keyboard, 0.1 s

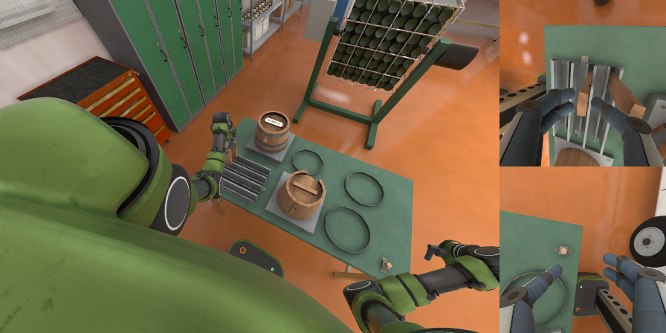R 694 739 -12, 11 94 -33, -26 -30 -92, 59, tips 0 -39 145, 12 37 146, -12 37 146. L -133 817 605, -13 96 -26, 44 29 85, 23, tips 0 21 145, 12 -19 146, -12 -20 147. Base. Camera 1003, 0 86 51, 100 0 0

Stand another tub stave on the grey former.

L> x1
